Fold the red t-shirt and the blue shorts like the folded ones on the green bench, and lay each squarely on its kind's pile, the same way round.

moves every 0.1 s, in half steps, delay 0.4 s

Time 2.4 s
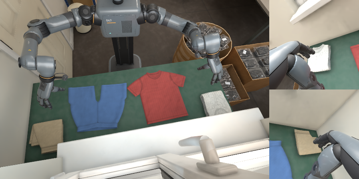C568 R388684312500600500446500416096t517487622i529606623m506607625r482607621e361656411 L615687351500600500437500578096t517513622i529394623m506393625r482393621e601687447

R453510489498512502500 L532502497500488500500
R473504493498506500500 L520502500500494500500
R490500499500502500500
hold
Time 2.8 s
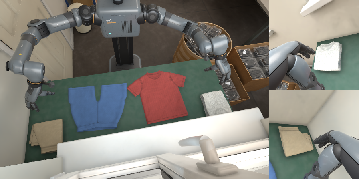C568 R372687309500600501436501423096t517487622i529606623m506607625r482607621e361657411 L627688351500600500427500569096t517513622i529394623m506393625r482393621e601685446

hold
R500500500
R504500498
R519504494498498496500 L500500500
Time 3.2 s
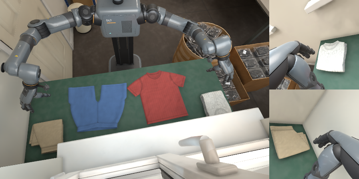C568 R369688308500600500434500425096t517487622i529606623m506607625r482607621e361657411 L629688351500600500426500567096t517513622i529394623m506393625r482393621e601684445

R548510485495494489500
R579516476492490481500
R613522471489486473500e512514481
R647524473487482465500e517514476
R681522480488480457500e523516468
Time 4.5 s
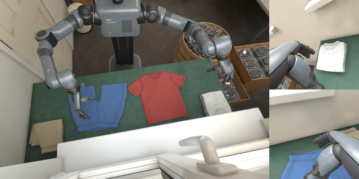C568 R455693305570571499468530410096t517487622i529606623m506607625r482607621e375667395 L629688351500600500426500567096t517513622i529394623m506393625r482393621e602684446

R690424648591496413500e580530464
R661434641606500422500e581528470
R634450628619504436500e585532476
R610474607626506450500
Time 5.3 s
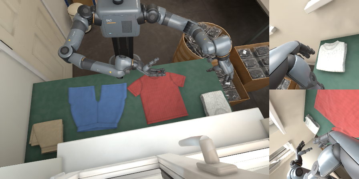C568 R544663360583445494555584495096t517487622i529606623m506607625r482607621e408679380 L629688351500600500426500567096t517513622i529394623m506393625r482393621e602684446

R508556485615534497500
R492560477608538503500e528512503
R482560478600538506500e522514504
R475560485594538507500e516514506 L500498500
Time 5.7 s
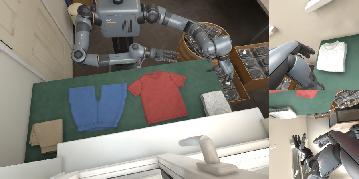C568 R557669367569468435571547552096t517487622i529606623m506607625r482607621e422684380 L629688351500600500426500567096t517513622i529394623m506393625r482393621e602684446

R470560495589536511500e512512505
R467556509583532512500e510512505
R466548521577528516500e508512505
R467540531571524517500e508508503
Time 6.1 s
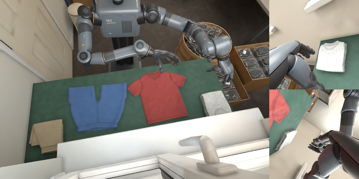C568 R555684361547532418586504551096t517487622i529606623m506607625r482607621e426687381 L629688350500600500426500567096t517513622i529394623m506393625r482393621e602684446

R470534537563520516500
R472526541555516516500
R472518541549514517500
R476512540541510516500
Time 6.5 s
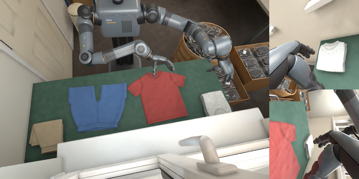C568 R547698365524580445596489526096t517487622i529606623m506607625r482607621e428689382 L629688350500600500426500567096t517513622i529394623m506393625r482393621e602684446

R480508536533506513500
R483504528527506511500
R486502521521504508500
R490500515514502505500
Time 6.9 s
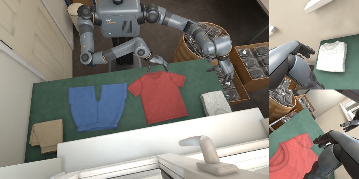C568 R540704375509598480599493511096t517487622i529606623m506607625r482607621e429691383 L629688350500600500426500567096t517513622i529394623m506393625r482393621e602684446

R495500508
R498500502502500502500
hold
hold
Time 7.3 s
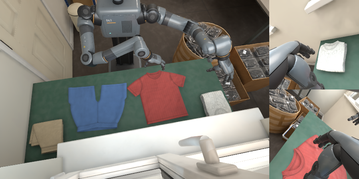C568 R536705382501600499600499507096t517487622i529606623m506607625r482607621e429692383 L629688350500600500426500567096t517513622i529394623m506393625r482393621e602684446

L488502499500506500500t500499500i500501500m500502500r500502500
L478506496498514500500t500493502i499507501m500507500r501507500
L468508495498520500500t500489502i499511501m500512500r501512500
L460510494500526500500t500486501i499514501m500512500r501512500
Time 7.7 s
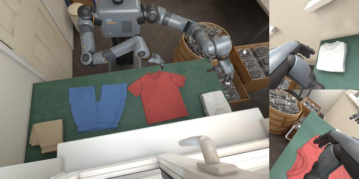C568 R536705382500600500600500506096t517487622i529606623m506607625r482607621e429692383 L629688350500600500426500567096t517513622i529394623m506393625r482393621e602684446

L458510494500528500500t500487500i499513500m500512500r501512500
L457510492500530500500t500490500i499512500m500512500r501512500
L457510492500530500500t500489500i499511500m500512500r501512500
L459512492500528500500t500487500i499511500m500512500r501512500
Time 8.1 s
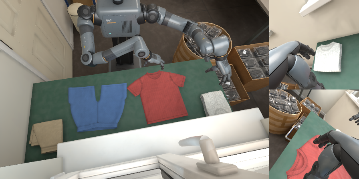C568 R536705382500600500600500507096t517487622i529606623m506607625r482607621e429692383 L624689350500600500434500575085t517504624i528403625m506402625r483403621e601686447

L459512492500528500500t500497500i500502500m500501500r501506500
L458510494500530500500t501486498i499508499m500503499r500505500
L456510494500530500500t500499500i500503500m500504500r500503500
L457510492500528502500t500497500m500505500
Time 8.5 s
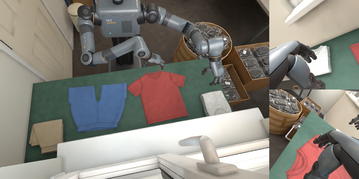C568 R536705382500600500600500507096t517487622i529606623m506607625r482607621e429692383 L614692348500600500453500588056t517490624i527419625m506417625r484417621e601689448

L457512492500528502500t499500500i500501500m500500501
L458512494500530500500t500485497i499508498m500502499
L458510494500530500500t499500500i500499500m500502500
L457510492500528500500t500503501m500502500
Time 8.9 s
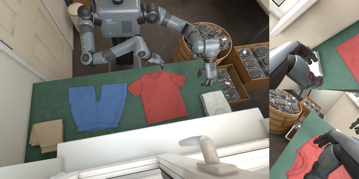C568 R536705382500600500600500507096t517487622i529606623m506607625r482607621e429692383 L605694346500600500473500596040t518481623i526426625m506422624r485424621e600691448

L457512492500528500500i500495501
L458512494500528500500
L458510494500530502500
L459510492500530502500
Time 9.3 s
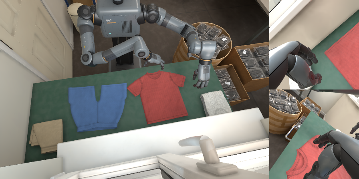C568 R536705382500600500600500507096t517487622i529606623m506607625r482607621e429692383 L596697345500600500495501600033t517476623i526428624m506425624r485425621e599693446

L459512492500528500500
L457512492500528500500
L456510494500530500500
L458510494500530500500
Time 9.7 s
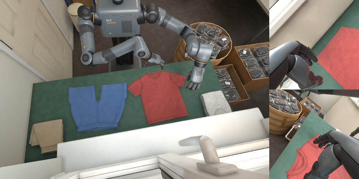C568 R536705382500600500600500507096t517487622i529606623m506607625r482607621e429692383 L586699343500600500518501598039t517481624i526425625m506425625r485425621e598695444

L459510492500528500500
L459512492500528500500
L456510494500528502500
L460510494500526502500
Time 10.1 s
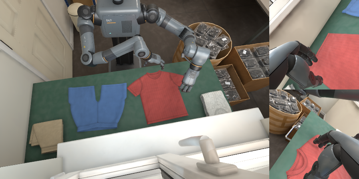C568 R536705382500600500600500507096t517487622i529606623m506607625r482607621e429692383 L577702341500600500539500592039t517481624i526425625m506425625r485425621e597695440

L468508495500522500500
L478506496500516500500
L490502499
hold
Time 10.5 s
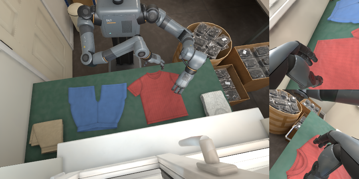C568 R536705382500600500600500507096t517487622i529606623m506607625r482607621e429692383 L568704340499600500558501581040t517481624i526425625m506425625r485425621e595696436

hold
L500500500
B500500501
B500500507
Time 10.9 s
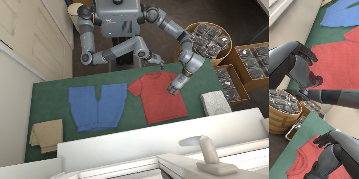C568 R536705382500600500600500507096t517487622i529606623m506607625r482607621e429692383 L564705339500600500566500575040t517481624i526425625m506425625r485425621e594697434

B500500520
R502500502 B500500536
L504500502 B500500549
L504500504 B500500559
R502500502 B500500566
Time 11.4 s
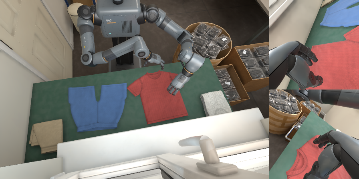C568 R537705383500600500600500508096t517487622i529606623m506607625r482607621e431692382 L565705340500600500565500576040t517481624i526425625m506425625r485425621e595697437

L500498502 B500500572
B500500574
R502498502 L502500502 B500500573
B500500569
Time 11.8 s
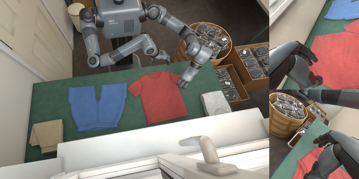C568 R551705394500600500597500523096t517487622i529606623m506607625r482607621e448692376 L585705356499600500552501585040t517481624i526425625m506425625r485425621e600697458

B500500562
B500500553
R498500498 L498498498 B500500542
B500500528
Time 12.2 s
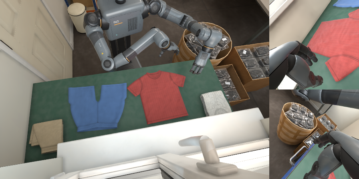C568 R567705413500600500590500544096t517487622i529606623m506607625r482607621e471691372 L609705383499600500532501595040t517481624i526425625m506425625r485425621e601697486

R498500496 L496500496 B500500513
R496500496 B496500503
B485500499
B471500498
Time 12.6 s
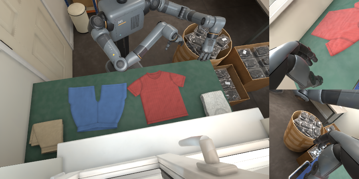C568 R576705427500600500582501557096t517487622i529606623m506607625r482607621e485691373 L622705405500600499517501599040t517481624i526425625m506425625r485425621e598697502

L495494508 B457500499
B448500499
B443500499
B442500499
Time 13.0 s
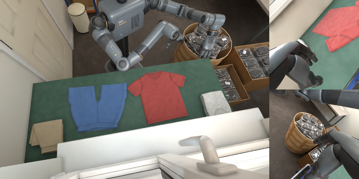C568 R574706431499600501581500558096t517487622i529606623m506607625r482607621e481692378 L621706408499600500516500599040t517481624i526425625m506425625r485425621e594697508

B445500499
B452500499
B463500500
B476500500
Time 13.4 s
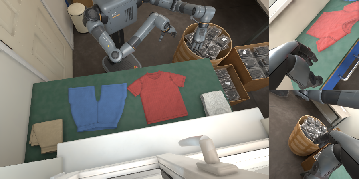C568 R560705450500600500582500558096t517487622i529606623m506607625r482607621e467692398 L606705428500600499516501599040t517481624i526425625m506425625r485425621e581697527

hold
hold
hold
hold
